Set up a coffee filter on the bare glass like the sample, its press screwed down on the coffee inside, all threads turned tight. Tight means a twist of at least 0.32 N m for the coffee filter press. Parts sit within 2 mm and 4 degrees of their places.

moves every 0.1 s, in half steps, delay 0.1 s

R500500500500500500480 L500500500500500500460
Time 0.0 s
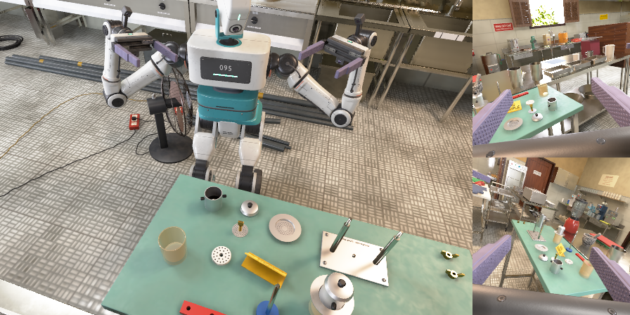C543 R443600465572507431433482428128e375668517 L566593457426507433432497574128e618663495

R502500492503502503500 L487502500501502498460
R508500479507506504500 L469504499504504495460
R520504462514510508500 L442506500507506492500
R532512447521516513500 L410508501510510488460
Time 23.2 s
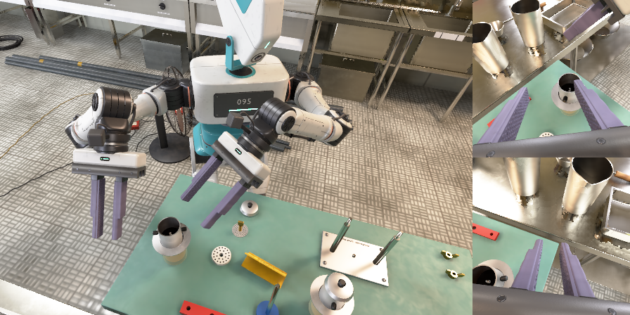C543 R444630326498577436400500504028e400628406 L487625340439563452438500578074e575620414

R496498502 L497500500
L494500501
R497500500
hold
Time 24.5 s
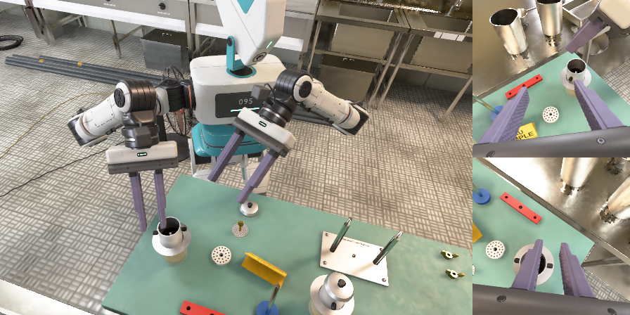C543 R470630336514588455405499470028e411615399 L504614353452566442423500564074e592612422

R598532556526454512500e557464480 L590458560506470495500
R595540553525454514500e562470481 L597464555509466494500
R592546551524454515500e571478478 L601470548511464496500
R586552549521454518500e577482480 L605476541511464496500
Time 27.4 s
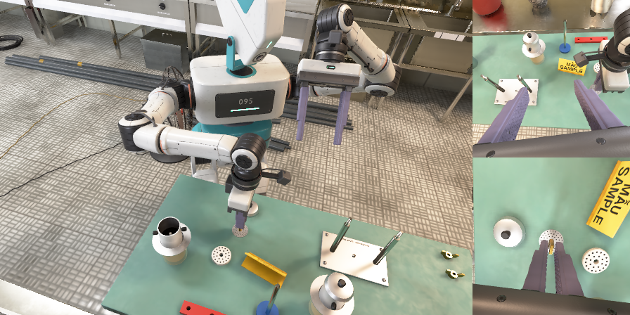C543 R512664360500600500473500404005e445612390 L552601374493577436401500512074e612594441

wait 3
R500492500
R498482499500498500500 L498502499
R494464498500488500500 L486508492497506500500
R488448496500478500500 L469518484494514501500
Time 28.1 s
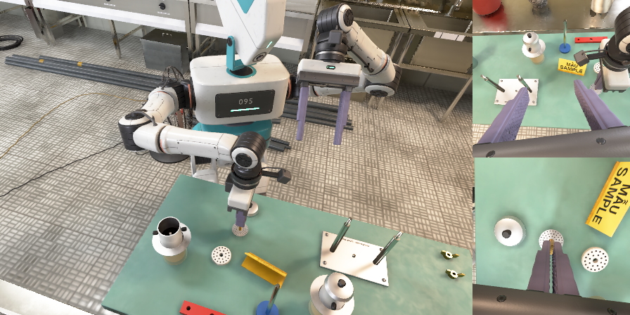C543 R511662360500600500475500403005e445610390 L552601374492576436401500512074e612595441

R476432489500464500500e492452517 L445532474488522503500
R461422486500454500500e486436525 L424544465482530504500
R444416478500448500500e478436529 L411552461481536506500
R430418473500446500500e476442529 L404554458481538508500
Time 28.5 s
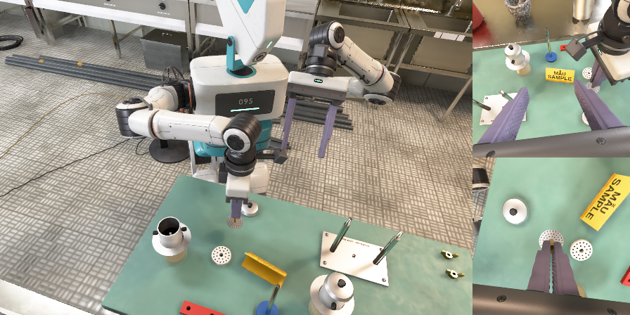C543 R505646357500600500504500400005e442598395 L538609368478570431405500530074e612604436

R420424467500444500500e476444532 L404556458481540508500
R415430464500444500500e484452531 L403556460482540511500
R411438459499444502500e492468521 L404554461483540512500
R412450454499446502500e496486509 L404554461483538512500
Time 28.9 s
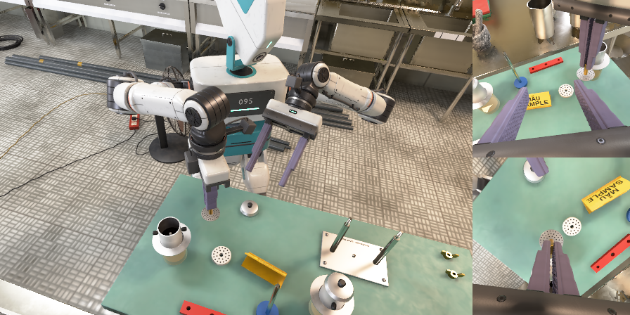C543 R490632351501600500539500408005e438590400 L520620360457559432416500554074e610615431

R416468455499450502500e501496498 L404554461484538515500
R428482459499458502500 L403556463485538516500
R450494470500470503500 L407556463485538516500
R470500480500482503500 L411550466487538518500
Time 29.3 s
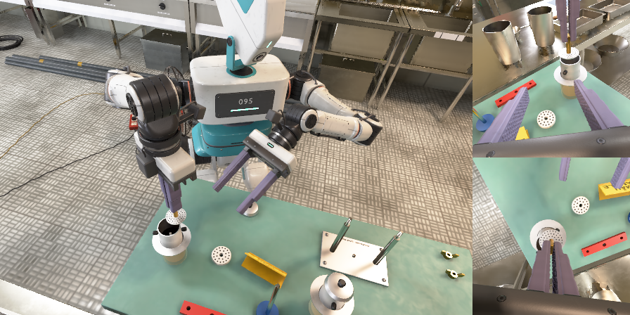C543 R472623342501600500569499428005e438589401 L498631352433547442435500576074e603631425

R487502490 L423544470490532517500
L436538475492526514500
R500500500 L455526484494518508500
L474514491496510505500
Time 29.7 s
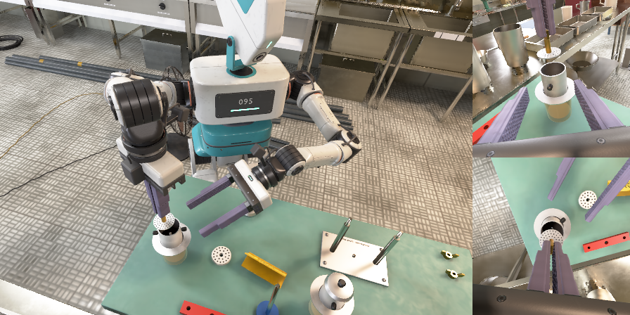C543 R468623339500600500575501434005e440589400 L481641345416534458455500590074e591644420

L488506496498504503500
hold
hold
hold
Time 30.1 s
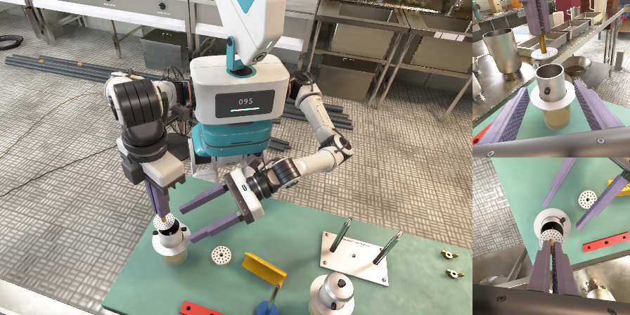C543 R468623339500600500575500434005e439589400 L478643344413531462460500592074e587647420

L489504494
L478508489
L466512485
L462512484
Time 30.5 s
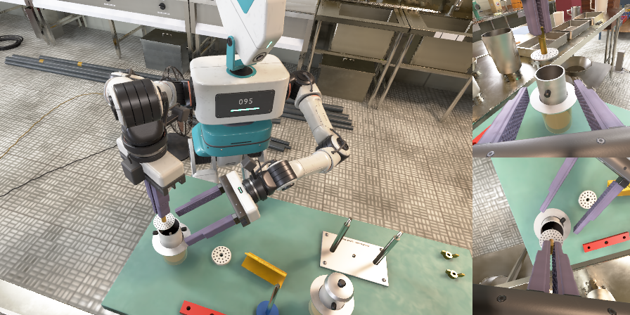C543 R468623339500600500575500434005e439589400 L474644342413531462460500592074e584647419

L464512485
L472510487500500500500
L483506492
L491504496
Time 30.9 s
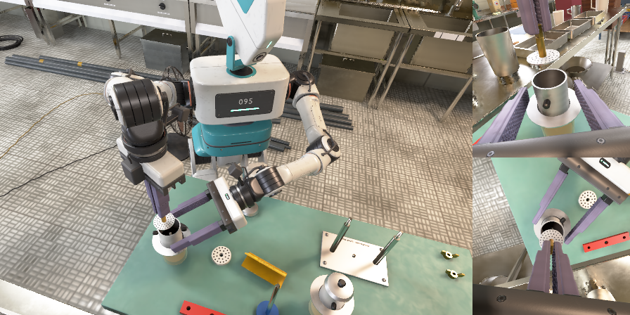C543 R468623339500600500575500434005e439589400 L467647339413531462460500592074e576647417

L495502496
hold
hold
L502500501500500500463
L500500500
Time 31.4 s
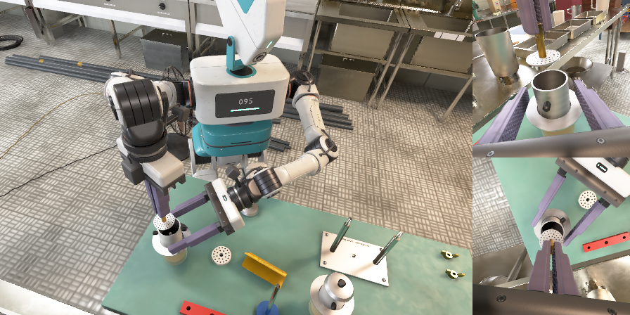C543 R468623339500600500575500434005e439589400 L467647339413531462460500592074e575647417

L500500500
hold
hold
hold
hold
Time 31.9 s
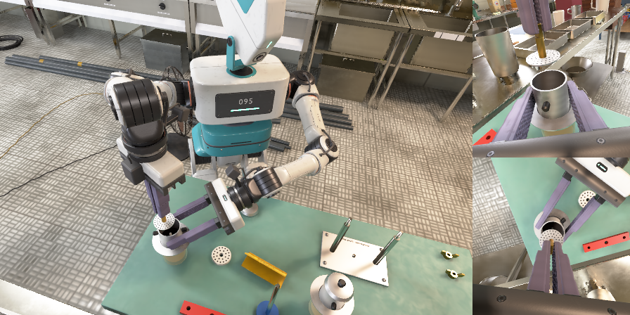C543 R468623339500600500575500434005e439589400 L466647339413531462460500592051e575647417

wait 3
R503504502
R506512505
R506520505
R506526505500500497500
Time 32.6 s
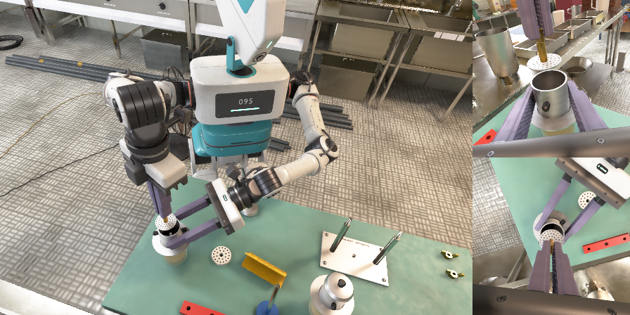C543 R468625340499600500575501434005e438590400 L466647339413531462460500592051e575647417

R505530504
R502532501
R500532500
R500532500
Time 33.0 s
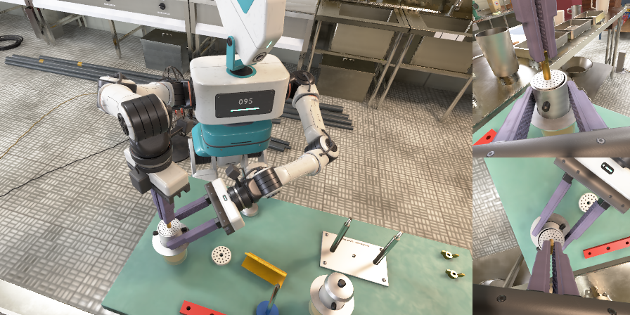C543 R469633340501600500575500434005e432593399 L466647339413531462460500592051e575647417

R500530500
R500528500
R500524500
R500518500
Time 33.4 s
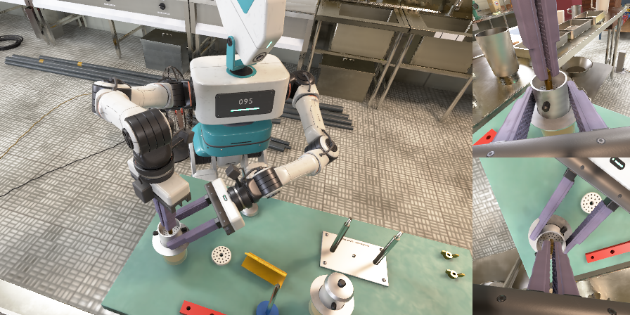C543 R469638340501600500575499434005e429595399 L466647339413531462460500592051e575647417

R500512500
R500508500
hold
hold
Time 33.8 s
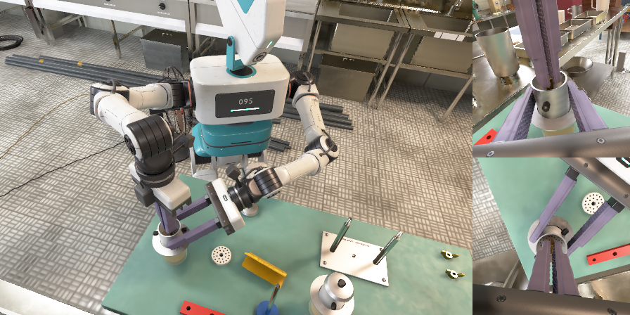C543 R469641340501600500575500434005e428596399 L467647339413531462460500592051e575647417

R500502500500546500500
R500502500500594500500
R500502500500612500500e504488505
R498502499501614498500
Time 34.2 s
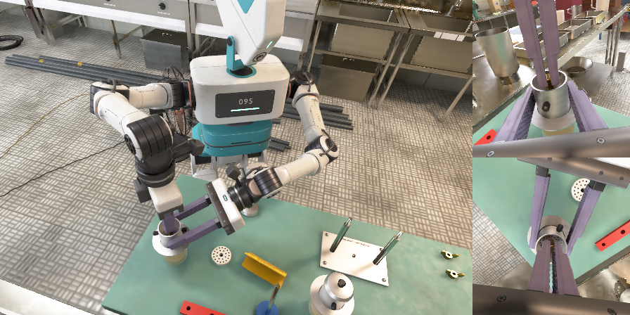C543 R469641340500600500539500408005e428596399 L467647339413531462460500592051e575647417

R500502500501614498500
R500502500500614500500
R500502500500614500500
R500500500501614498500e502486507
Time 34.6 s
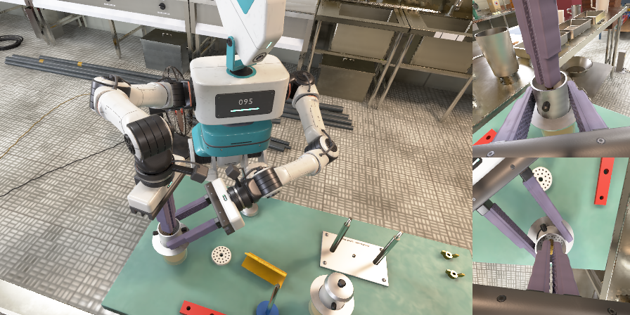C543 R469641340500600500456500410005e428594400 L466647339413531462460500592051e575647417

R500500500501614498500
R502500501500614500500
R502500501500612500500
R502500501501612498500
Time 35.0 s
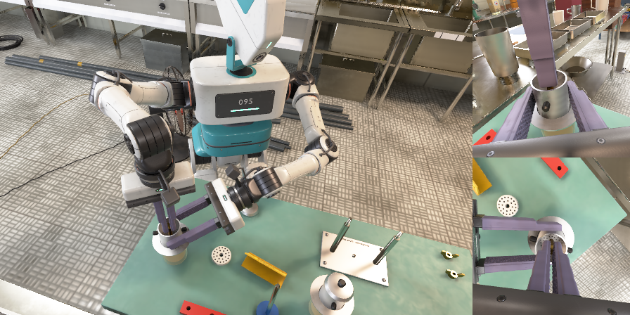C543 R469641340500600499403500475005e429591402 L466647339413531462460500592051e575647417

R502500501501614498500e508484506
R502500501502614501500
R503500500502614501500
R503500500501614498500
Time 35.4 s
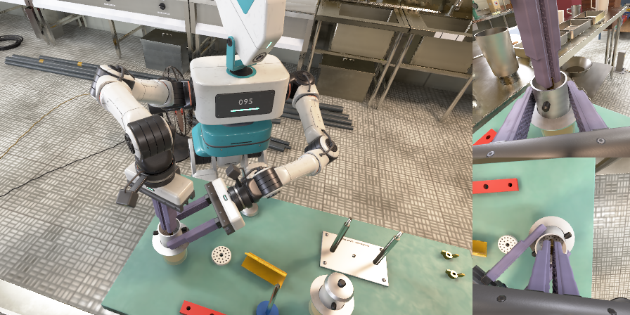C543 R469641340500600500417500556005e430588403 L467647339413531462460500592051e575647417

R502500501501614498500
R502500501501614498500
R503500500501614498500e504496501
R503500500501612498500
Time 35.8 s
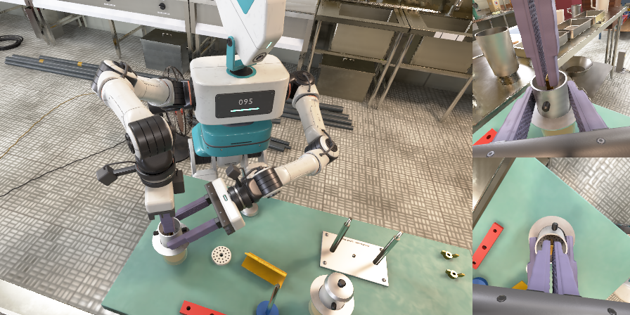C543 R469641340500600500488500599005e431586404 L467647339413531462460500592051e575647417

R503500500501612498500
R501500498500606500511
R501500498500568500500
hold
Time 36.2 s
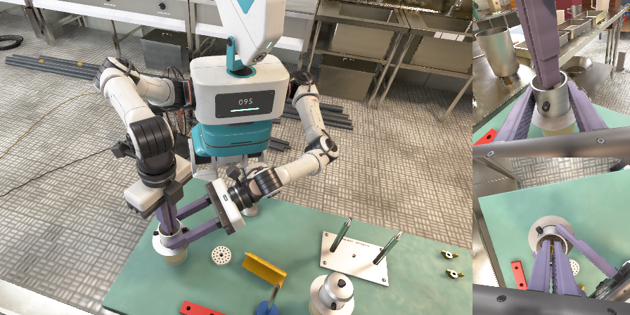C543 R469641340499600500562500579005e433585405 L467647339413531462460500592051e575647417

hold
R500498500501492498500
R499486502501458498500
R499474502498418499500
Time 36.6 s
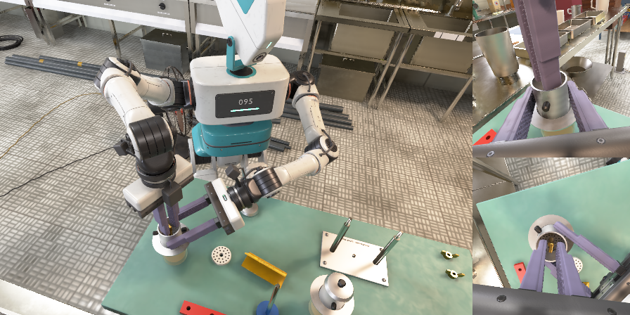C543 R469640340500600500560499580016e433584405 L466647339413531462460500592051e575647417

R499480502498394499500
R498494499500386500500
R498500499499382502500
R500500500499380502500e495506496
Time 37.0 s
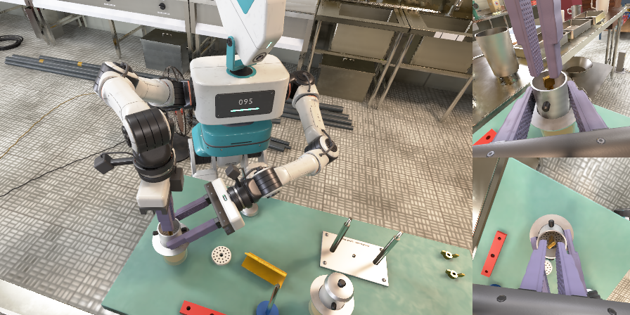C543 R469637340501600500486500599016e432586404 L466647339413531462460500592051e575647417

R500500500500380500500
R500500500500382500500
R500502500500382500500
R500500500498380499500
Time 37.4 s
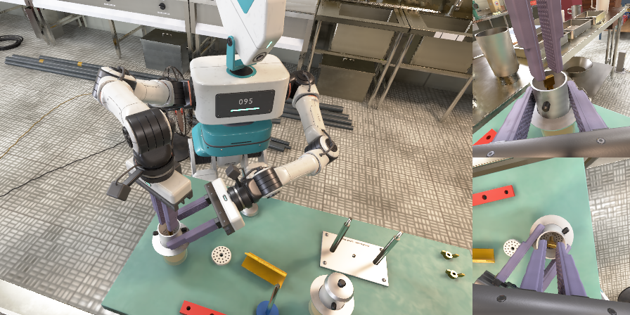C543 R469637340500600500409500540016e431589402 L466647339413531462460500592051e575647417

R500500500498380499500
R500500500500382500500e500506497
R500500500500382500500
R500500500500380500500
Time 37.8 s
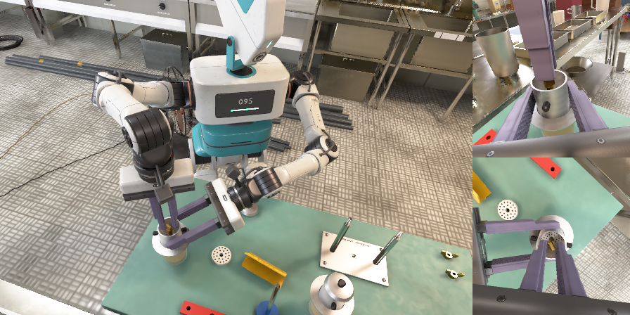C543 R469637340500600500407500464016e430591401 L466647339413531462460500592051e575647417

R500500500500380500500
R500500500500380500500
R500500500498382499500
R500500500498382499500e497504498
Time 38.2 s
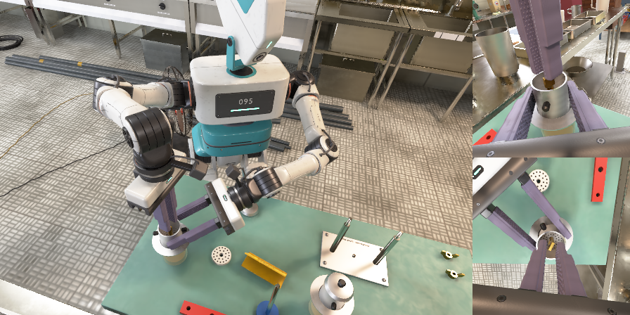C543 R469637340501600500481500402016e429594399 L466647339413531462460500592051e575647417

R500500500500380500500
R500500500500380500500
R500500500500382500500
R500500500500382500500
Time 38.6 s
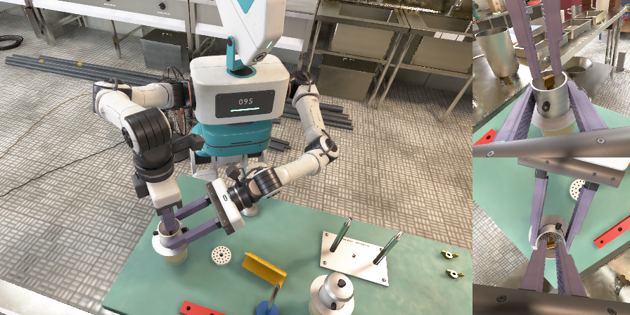C543 R469637340501600500556500417016e429595399 L466647339413531462460500592051e575647417

R500500500499380502500
R500500500499380502500e500502500
R500500500500382500500
R502500501500386500500
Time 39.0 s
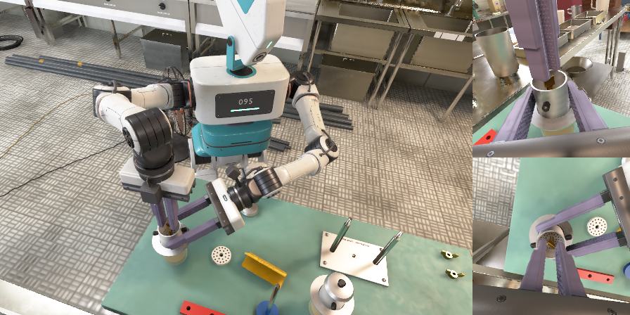C543 R469637340500600500600500492016e429597398 L466647339413531462460500592051e575647417

R500502500500414500500
R500502500500446500500
R500514500500474500500
R500526500500492500484
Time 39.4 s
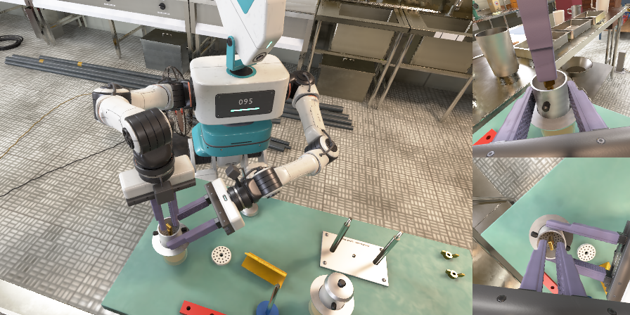C543 R469638340500600500588500547016e429598397 L466647339413531462460500592051e575647417

R500520500
hold
hold
hold
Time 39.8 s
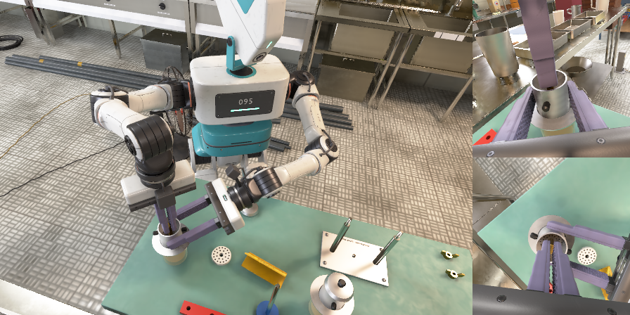C543 R469641340500600500588500547005e428600397 L466647339413531462460500592051e575647417

hold
R500500500500546500500
R500500500500594500500
R500500500500612500500e501486506
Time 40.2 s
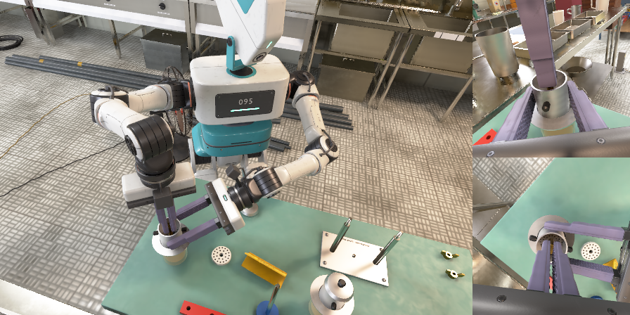C543 R469641340500600500597500525005e428599397 L467647339413531462460500592051e575647417

R502500501500612500500
R502500501501612498500
R502500501501612498500
R502500501501612498500
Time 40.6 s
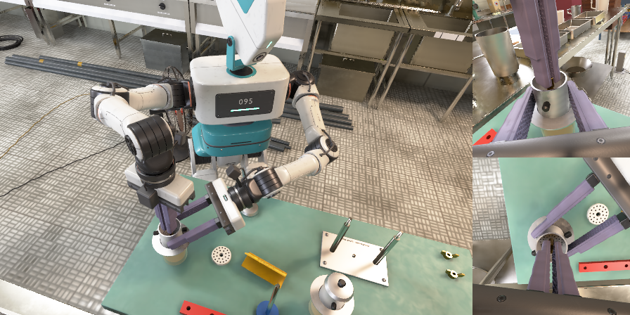C543 R469641340500600500577500436005e428597398 L467647339413531462460500592051e575647417

R502500501500612500500
R502500501500612500500
R502500501501612498500e501488506
R502500501501612498500
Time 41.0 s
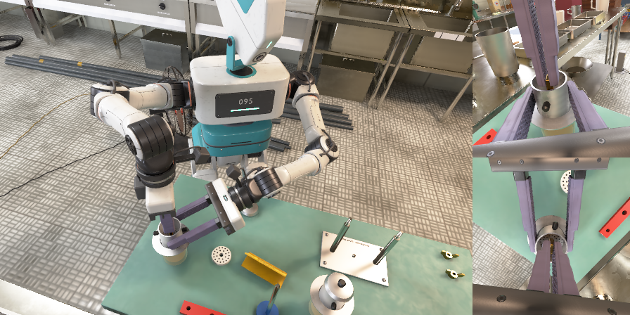C543 R469641340500600500514500401005e428596399 L467647339413531462460500592051e575647417

R503500500500612500500
R503500500500612500500
R501500498500612500500
R501500498498614499500e501486508
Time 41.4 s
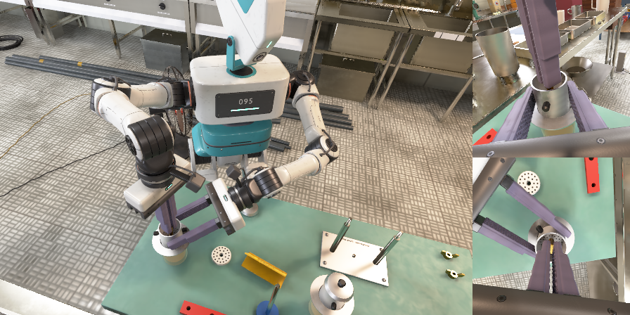C543 R469641340500600500435500424005e428594400 L467647339413531462460500592051e575647417

R501500498498614499500
R501500498500612500500
R501500498500612500500
R500500500500612500500
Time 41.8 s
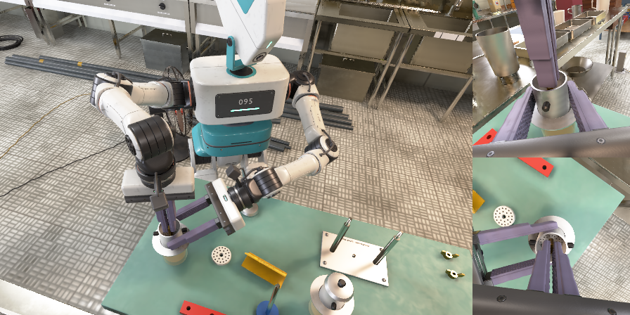C543 R469641340500600500400500498005e429592401 L467647339413531462460500592051e575647417

R500500500500612500500
R500500500500612500500e504484508
R501500498500614500500
R501500498500614500500
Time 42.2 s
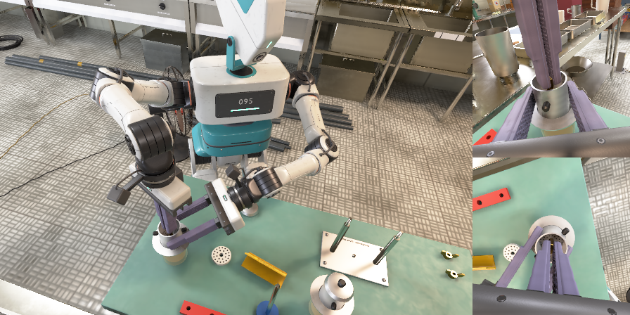C543 R469641340500600500440500580005e430589403 L466647339413531462460500592051e575647417

R501500498500612500500
R500500500500612500500
R500500500500612500500e507484510
R500500500500612500500
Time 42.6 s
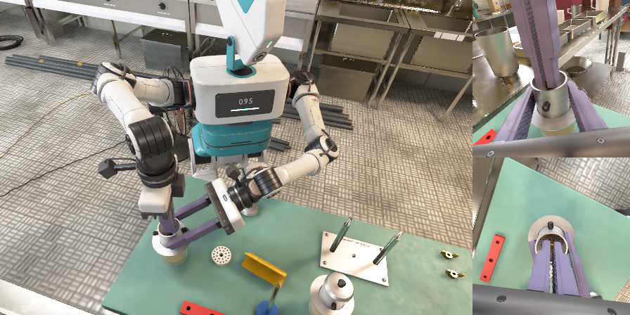C543 R469641340500600500510500599005e431587403 L466647339413531462460500592051e575647417

R500500500500604500511
R500500500500566500500
hold
hold
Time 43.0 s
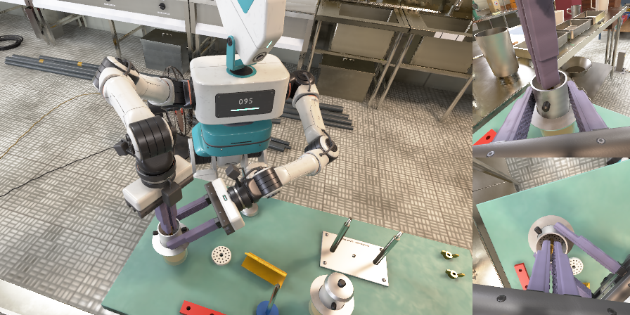C543 R469641340500600500565500576005e432584405 L466647339413531462460500592051e575647417

R500500500500500500500
hold
R500498500500494500500
R500486500500458500500
R500476500500418500500
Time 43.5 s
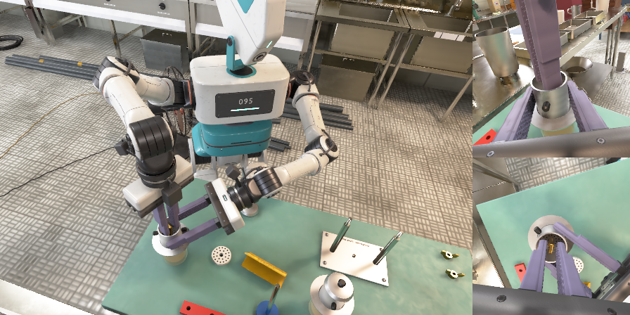C543 R469641340500600500564500577016e433584405 L466647339413531462460500592051e575647417

R498482499500394500500
R498494499500384500500
R499500502500382500500
R499500502500382500500e495508496
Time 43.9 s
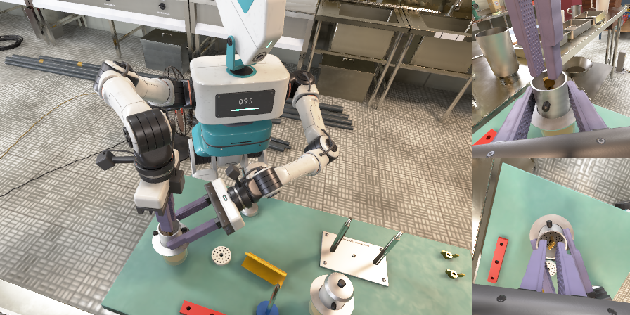C543 R469637340500600500485500599016e432587403 L466647339413531462460500592051e575647417

R500500500500380500500
R501500498498380499500
R500500500498380499500
R499500502500380500500
